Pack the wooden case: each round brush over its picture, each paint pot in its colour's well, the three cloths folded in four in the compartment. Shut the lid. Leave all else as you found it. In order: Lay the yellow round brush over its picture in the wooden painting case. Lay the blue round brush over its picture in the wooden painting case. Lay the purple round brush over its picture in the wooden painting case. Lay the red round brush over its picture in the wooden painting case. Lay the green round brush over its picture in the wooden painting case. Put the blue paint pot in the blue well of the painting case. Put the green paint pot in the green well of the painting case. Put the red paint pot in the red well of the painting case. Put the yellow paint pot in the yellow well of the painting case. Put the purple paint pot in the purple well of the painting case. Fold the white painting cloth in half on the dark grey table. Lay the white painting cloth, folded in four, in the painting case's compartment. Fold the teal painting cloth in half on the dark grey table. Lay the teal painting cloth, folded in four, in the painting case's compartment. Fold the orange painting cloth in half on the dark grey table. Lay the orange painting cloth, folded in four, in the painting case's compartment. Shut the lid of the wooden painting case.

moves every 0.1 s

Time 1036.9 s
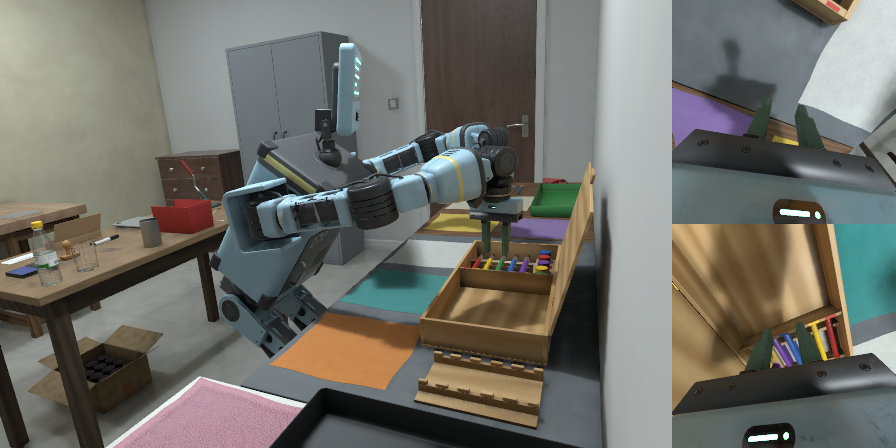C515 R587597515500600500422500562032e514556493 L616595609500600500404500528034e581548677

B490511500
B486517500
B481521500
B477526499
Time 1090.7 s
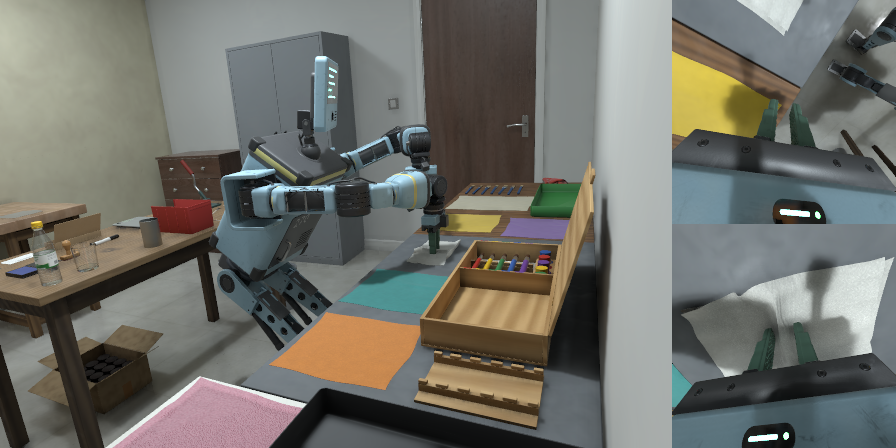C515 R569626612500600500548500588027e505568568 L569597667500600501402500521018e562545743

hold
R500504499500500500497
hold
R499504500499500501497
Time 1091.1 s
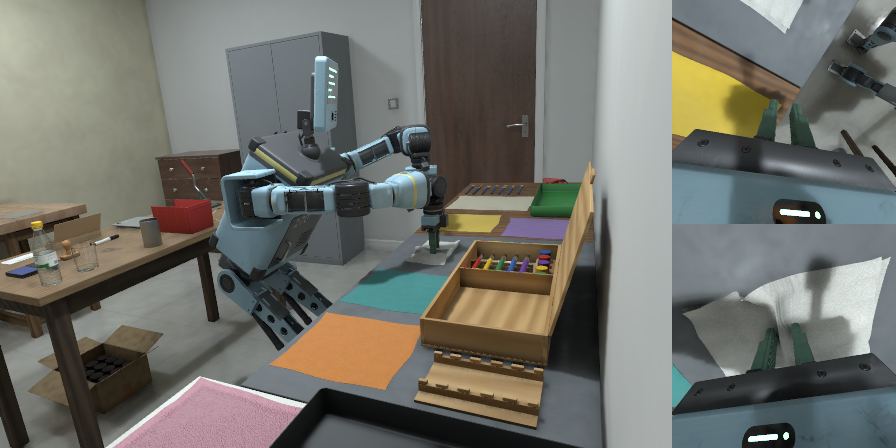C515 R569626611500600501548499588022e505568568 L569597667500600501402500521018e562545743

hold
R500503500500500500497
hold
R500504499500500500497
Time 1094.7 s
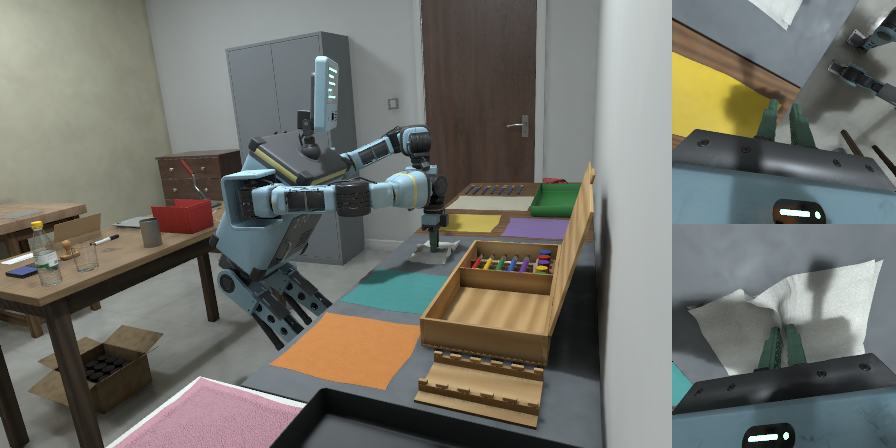C515 R569625611499600500548500588010e505567568 L570597667500600501402500521018e562545743

R500491499
R500489500
R500487500
R500485500
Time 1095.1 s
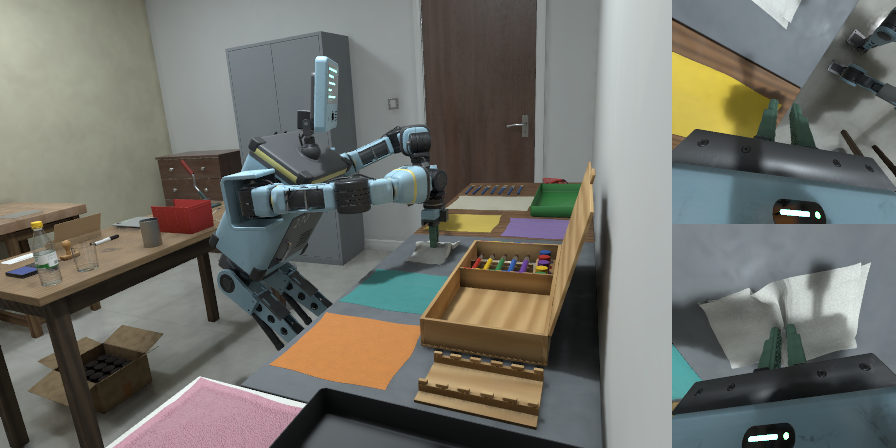C515 R569621611499600500548500588010e505565568 L570597667500600501402500521018e562545743

R500484500
R500482500
R500482500
R500482500
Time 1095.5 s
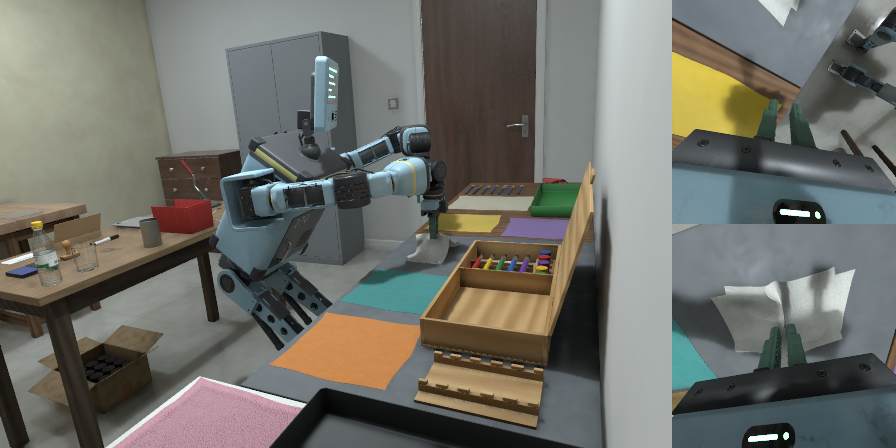C515 R569613611499600500548500588010e505561569 L570597667500600501402500521018e562545743

R500481500499500500500
R500481500
R500482500
R500482500
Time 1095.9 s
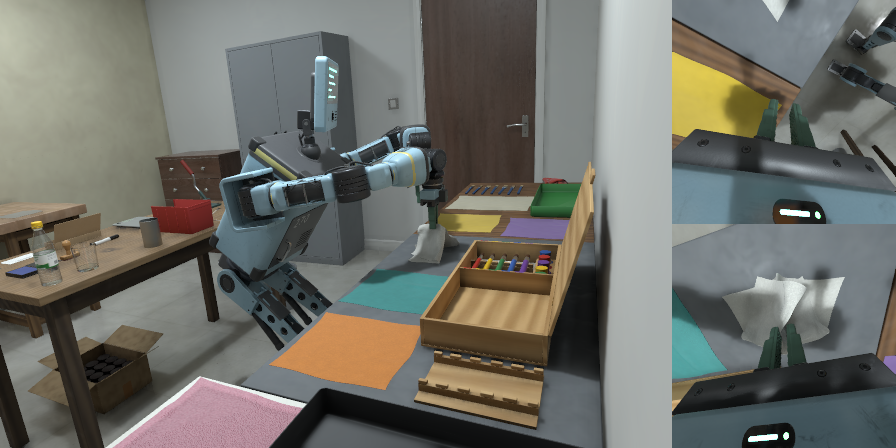C515 R569605611500600500548501588010e504557570 L570597667500600501402500521018e562545743

R500482500
R500481500500500499500
R500481500
R500481500
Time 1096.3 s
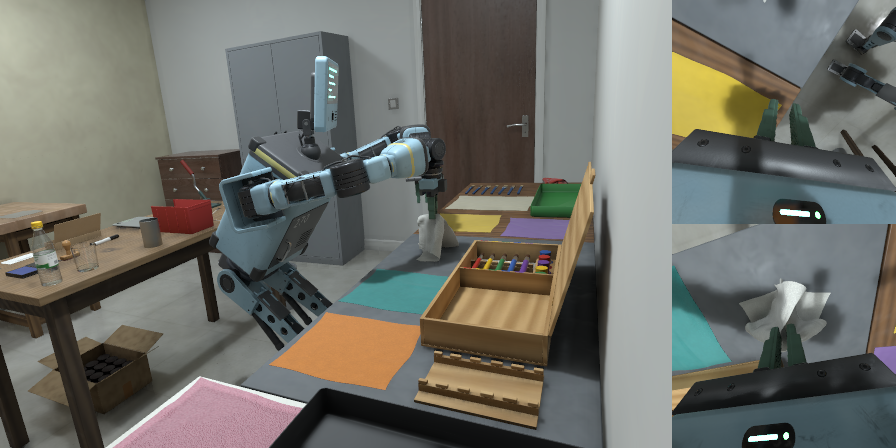C515 R569597611500600500548500588010e504553570 L570597667500600501402500521018e562545743

R500482500
R500484501
R500486500
R500490500
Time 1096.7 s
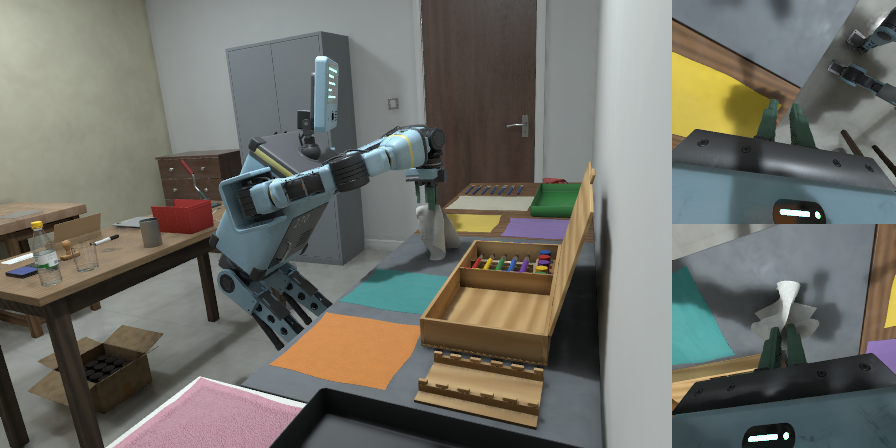C515 R569590611500600500548500588010e504549572 L570597667500600501402500521018e562545743

R500494500
hold
hold
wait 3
R502497499499500499500
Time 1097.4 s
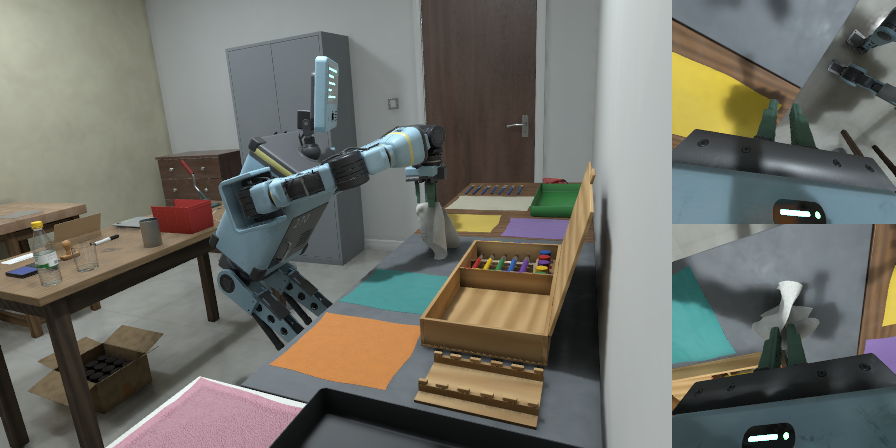C515 R569588611500600500548500588010e504548572 L570597667500600501402500521018e562545743

R504493499499500497500
R507487498498500494500
R509482497497500492500
R511480497496500491500
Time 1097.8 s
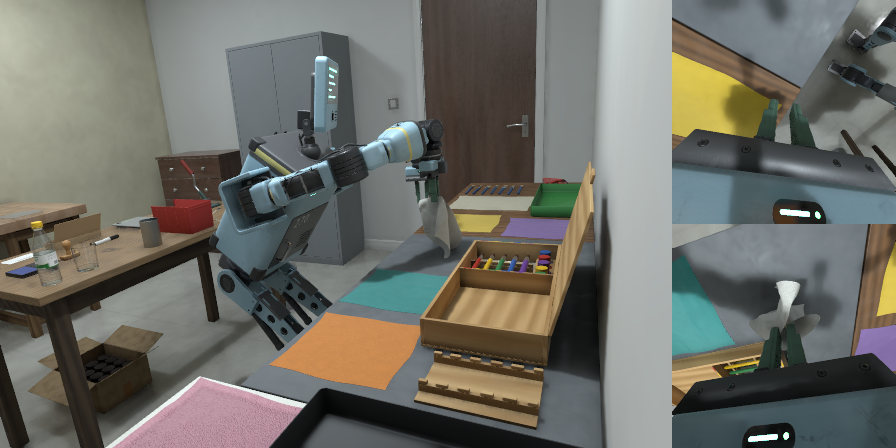C515 R571583610508600496548499588010e503545573 L570597667500600501402500521018e562545743

R512480497496501491500
R512483496496501491500
R513485495496500490500
R514487495496500490500
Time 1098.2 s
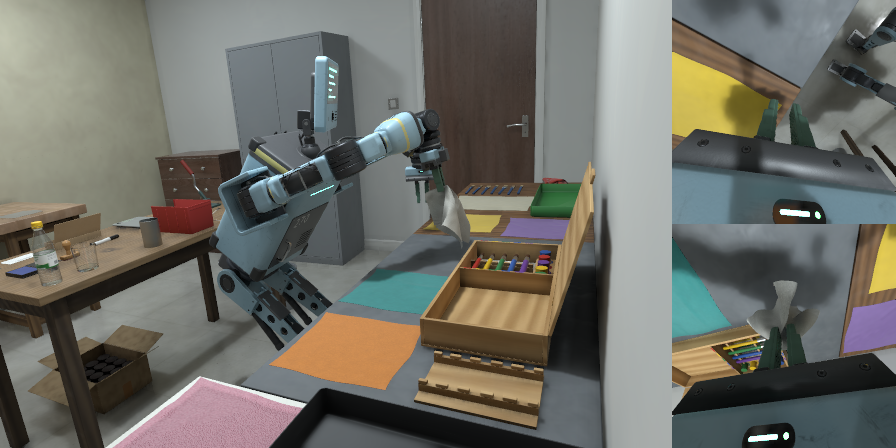C515 R577575609522597490548499588010e502540574 L570597667500600501402500521018e562545743

R515488495496500491500
R516490495495500491500
R516492494496500491500
R515494495496500492500
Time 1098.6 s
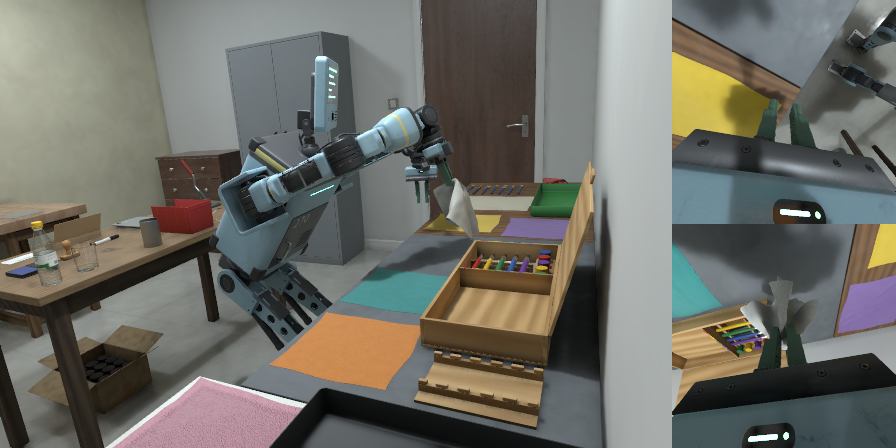C515 R583571606533593483548499588010e501538575 L570597667500600501402500521018e562545743

R513494495497500493500
R509496497498500494500
R506498498499500496500
hold
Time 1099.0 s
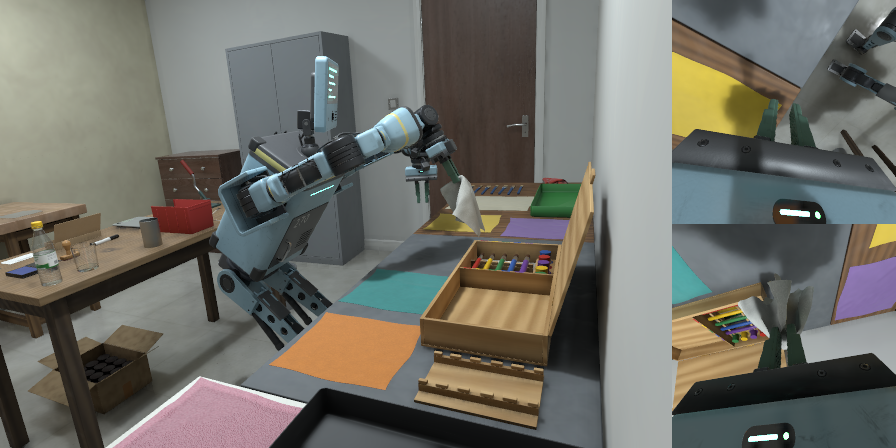C515 R588568604542588479548498588010e501538575 L570597667500600501402500521018e562545743

hold
hold
hold
hold
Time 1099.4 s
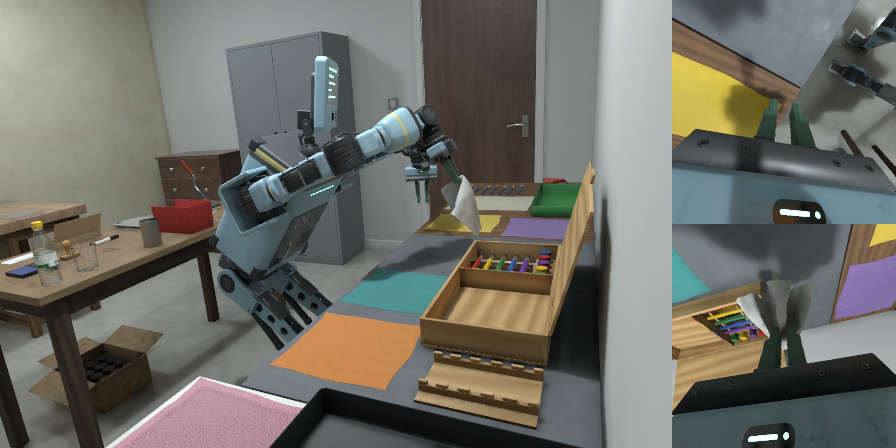C515 R588568604542588479548498588010e501538575 L570597667500600501402500521018e562545743

hold
hold
hold
hold
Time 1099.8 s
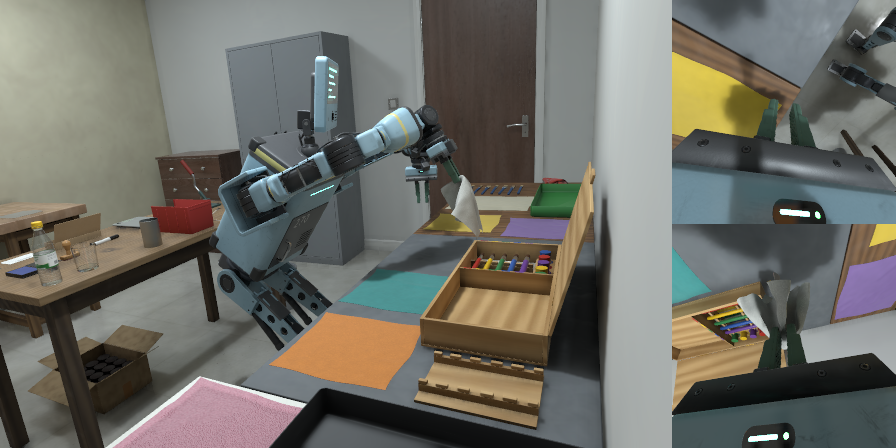C515 R588568604542588479548498588010e501538575 L570597667500600501402500521018e562545743

hold
hold
hold
hold
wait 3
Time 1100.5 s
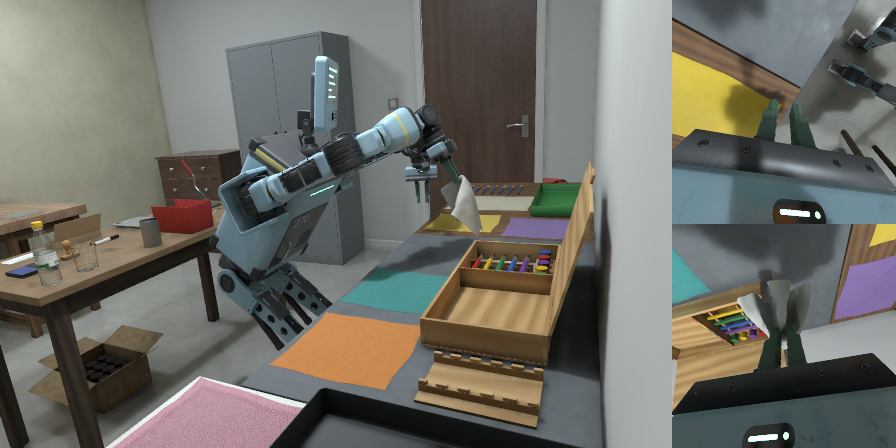C515 R588568604542588479548498588010e501538575 L570597667500600501402500521018e562545743

R498502500500500501500
R495505501500500502500
R490510502501500504500
R485514504502499505500
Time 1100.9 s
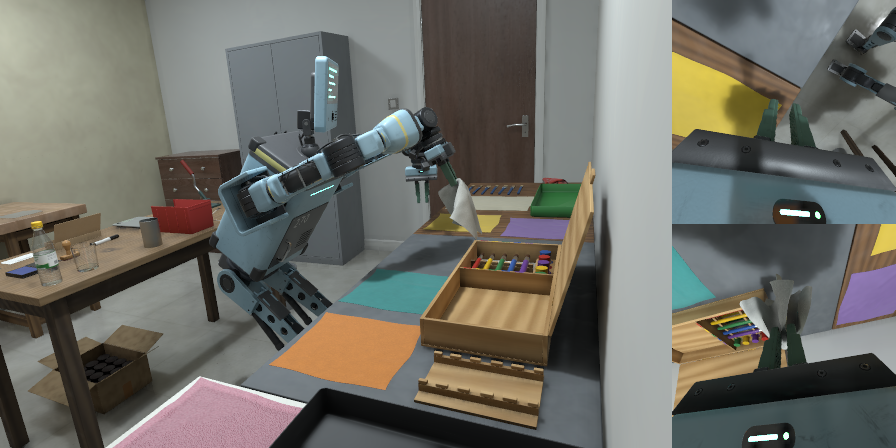C515 R585572605539590481548499588010e501539574 L570597667500600501402500521018e562545743

R482515505503499506500
R481514506503500506500
R482513508502500506500
R482512508502500506500
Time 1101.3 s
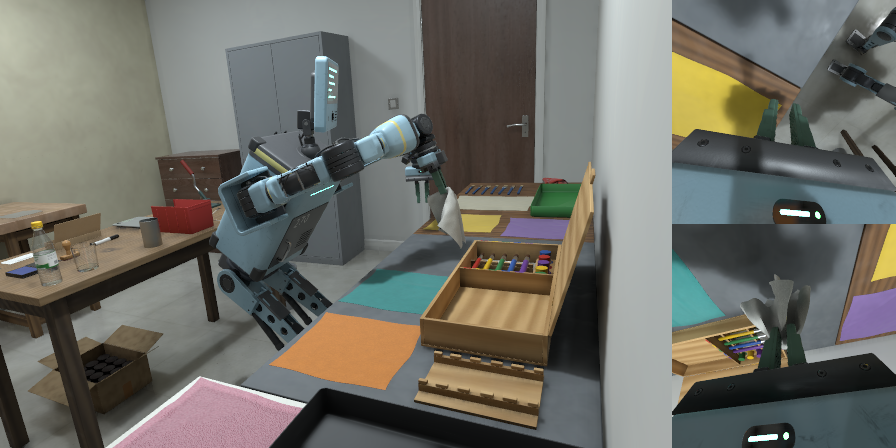C515 R578577608532593484547499588010e500541570 L570597667500600501402500521018e562545743

R481512508503500506500
R481512508503500505500
R482513508502500505500
R483514507502500505500e500504496
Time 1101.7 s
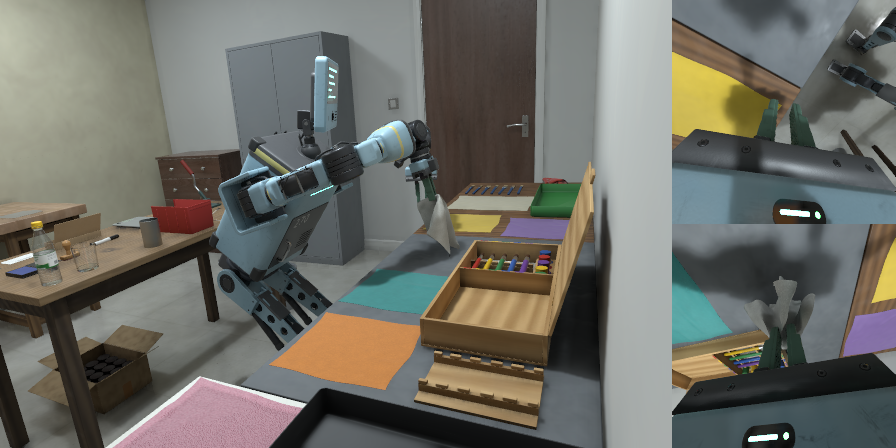C515 R569583612524596488547499588010e500543567 L570597667500600501402500521018e562545743

R484515507502500505500e499502496
R484516507502500505500e500505496
R484516507502500505500
R485516506502501504500
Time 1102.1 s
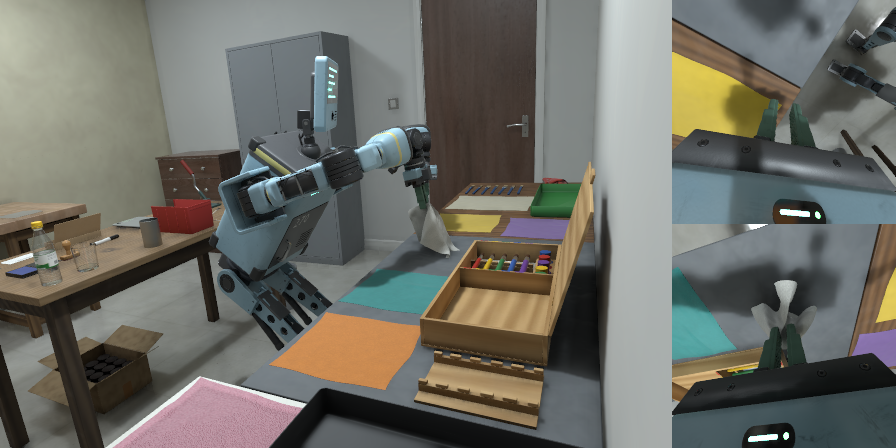C515 R563589615517598491547500588010e499545565 L570597667500600501402500521018e562545743

R485516506502500504500
R485517506502500505500
R487517506502500505500
R488517506502500504500
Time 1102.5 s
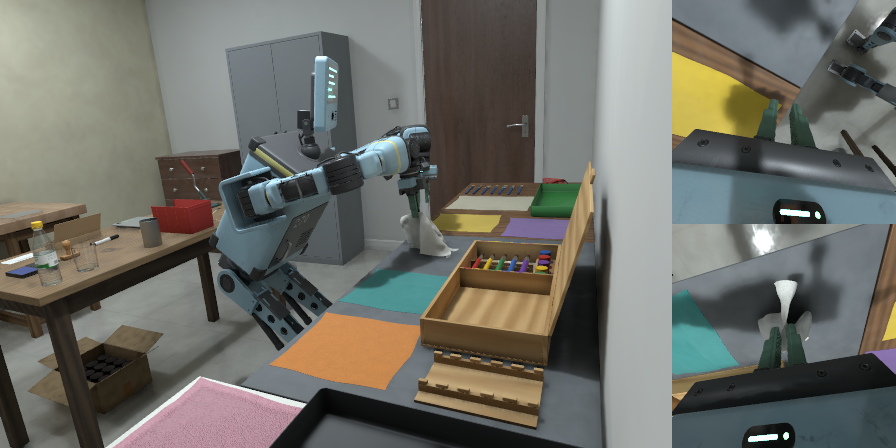C515 R556598618510599495547500588010e499549564 L570597667500600501402500521018e562545743

R488518505501500504500
R488519505501500504500
R489519505502500504500
R489519505502500503500
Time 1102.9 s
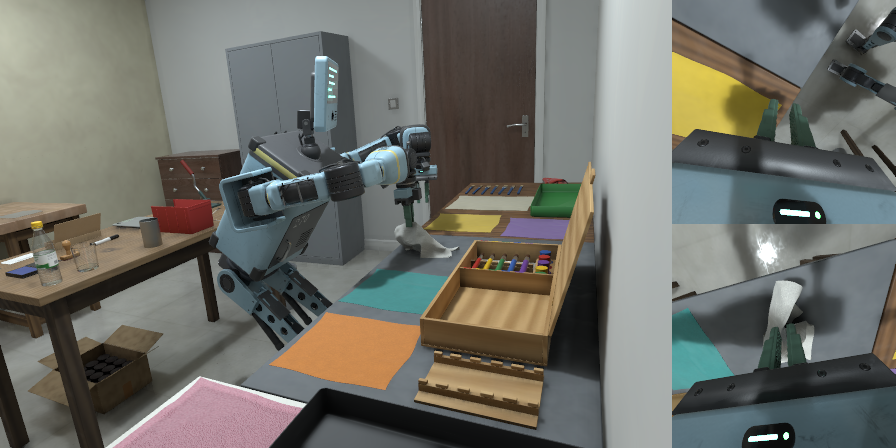C515 R551606621505600497548500588010e500554562 L570597667500600501402500521018e562545743

R490520504502500503500
R491521504501500503500
R493521503501500502500
R494520503501500501500
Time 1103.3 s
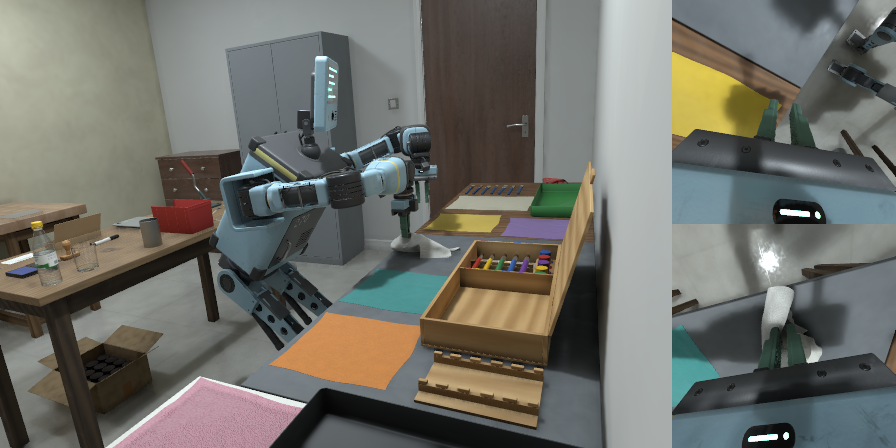C515 R547615622501600499548500588010e500559561 L570597667500600501402500521018e562545743

R494518502501500501500
R495516502
R497512501500500501500
R498507501
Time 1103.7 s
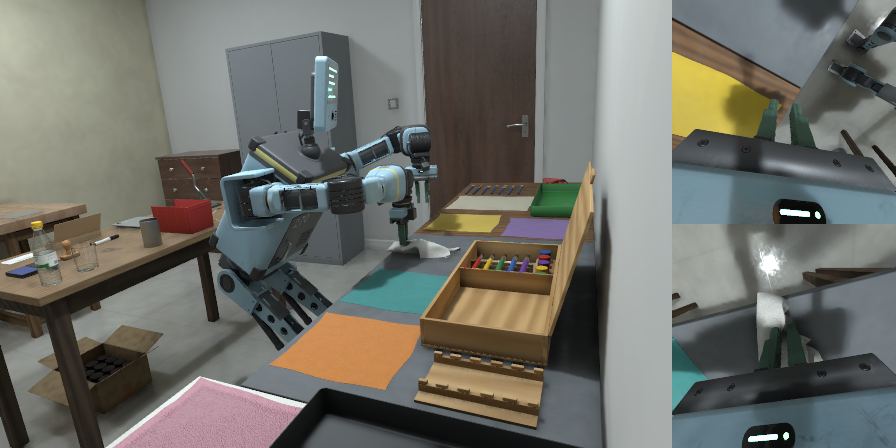C515 R546621623500600500548500588010e500563561 L570597667500600501402500521018e562545743

hold
hold
R500500500
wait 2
R500500500500500500520 L500500500500500500518
hold
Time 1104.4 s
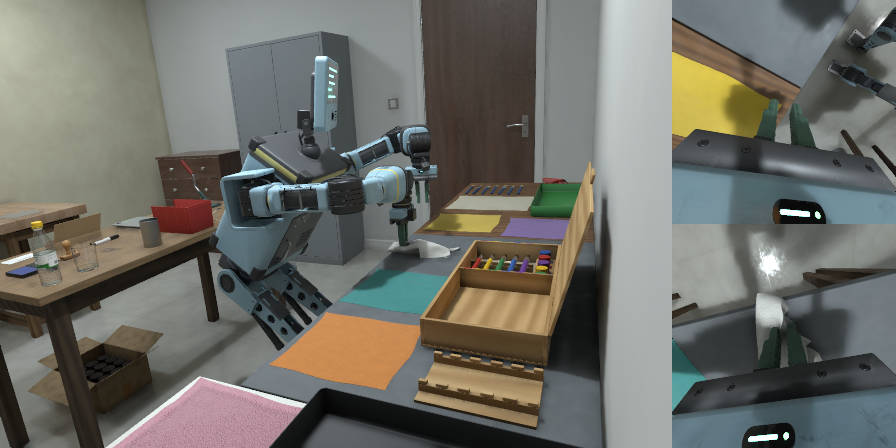C515 R546622623500600500548500588016e500564561 L570597667500600501402500521021e562545743

hold
hold
R500499500 L501500500
R500496500 L502500498
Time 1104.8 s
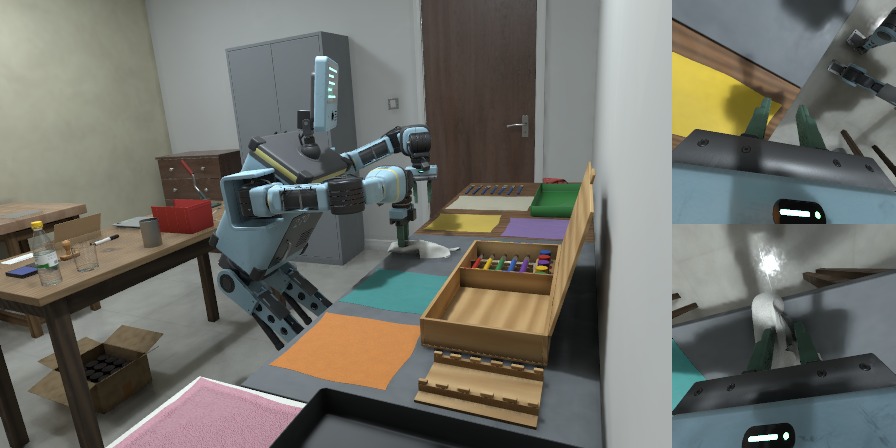C515 R546622623500600500548500588030e500564561 L570597667500600501402500521036e562545743

R500492500 L504501496
R500488500 L506501493
R500483498 L510501491
R500478496 L513502488
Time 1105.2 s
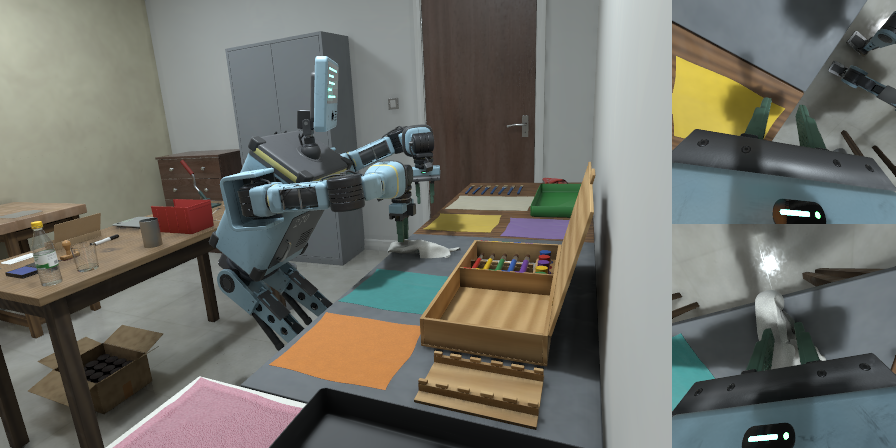C515 R545616623500600500547500588030e500561561 L572597664500600501402500521036e563545740

R500478493500497500500 L514503486
R499484489500491500500 L515503484
R499491486500486501500 L516502483
R499493483500484501500 L516503482
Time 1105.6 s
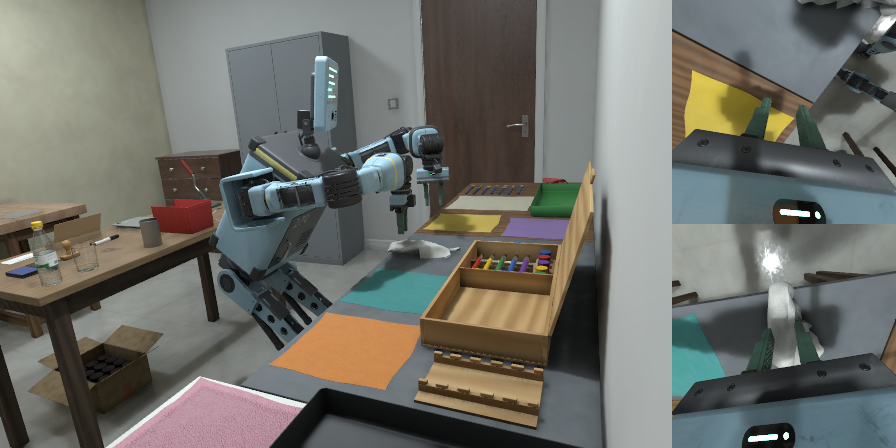C515 R545609619500600500536501593030e498558558 L579598657500600501402500521036e565546732

R499494481501484500500 L515504481499499499500
R498494480501484500500 L514504481
R498495480500483500500e490497487 L513504480
R499495480500483500500e490496488 L511505479e502500477
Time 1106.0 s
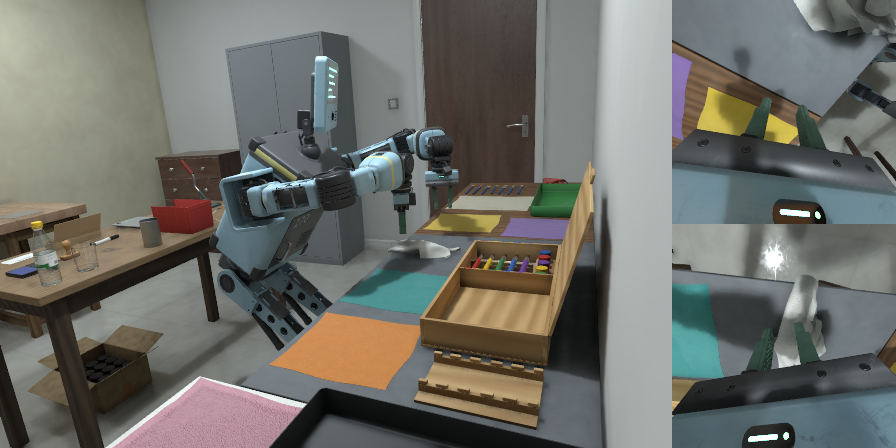C515 R544607610500600500512500599030e493557552 L585600648500600500402500520036e567547723

R499495481500484500500 L509506479
R500495481500484500500 L508505478
R500497482500484500500 L507507478
R501498483500484500500 L506506478
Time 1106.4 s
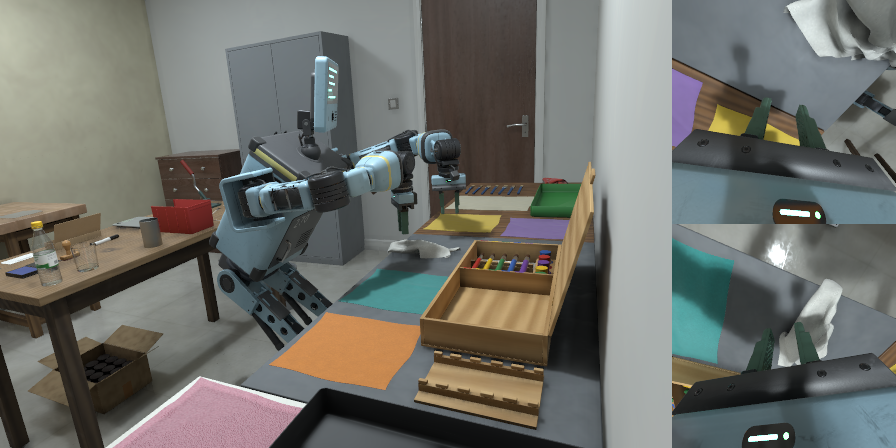C515 R544605602500600500487500599030e489557548 L588603638500600500402500520036e567548712

R501498483500484500500 L505507478
R501499484500484500500 L504508478
R502500484500484500500 L503509478
R502500484500484500500 L501509478
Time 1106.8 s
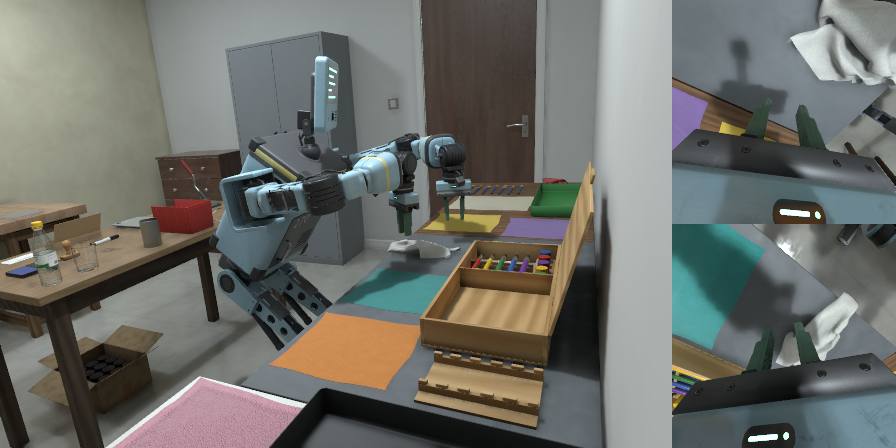C515 R544604595500600500463500593030e486558544 L589606628500600500402500520036e566551702

R503500484500484500500 L500510478
R503501485500484500500 L498511479
R503501485500484500500 L496512480
R503501484500484500500 L495513481
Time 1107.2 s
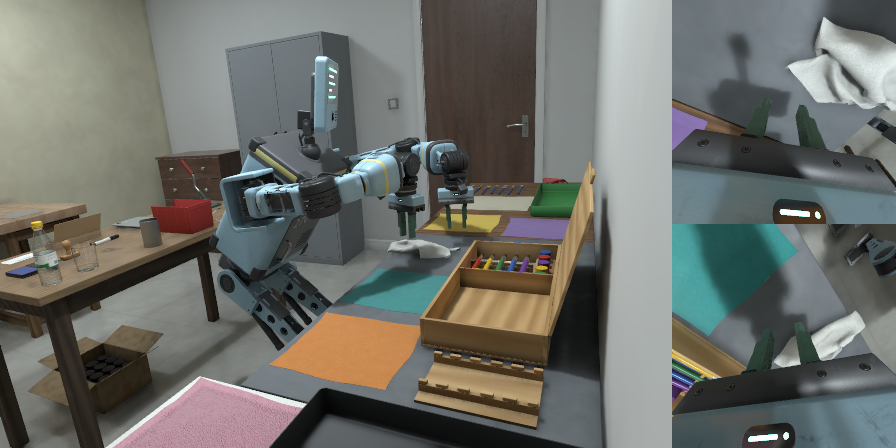C515 R545604588500600500441500581030e483560542 L588611619500600500402500520036e564554693

R503501485500484500500 L494513482
R502501488500486500500 L494511484
R502500491500490500500 L495509488
R501500493500493500500 L497506492
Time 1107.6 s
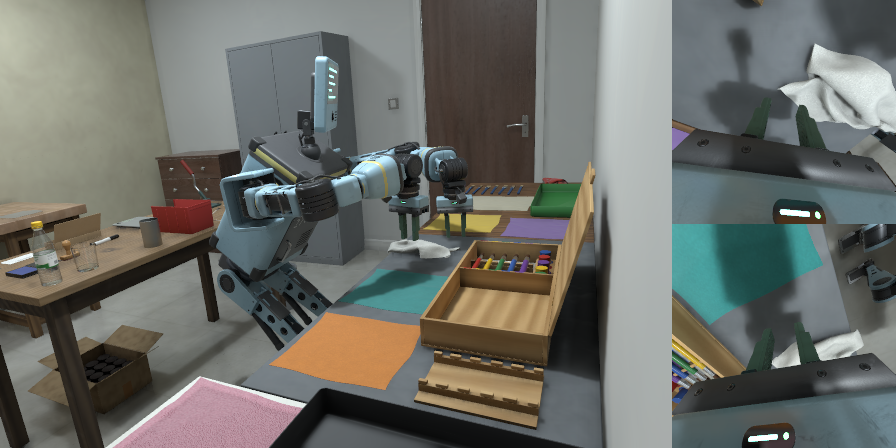C515 R546605582500600500426500567030e481561540 L586616612500600500402500520036e562557686

R501500496500496500500 L499503496
L500501499
hold
hold
hold
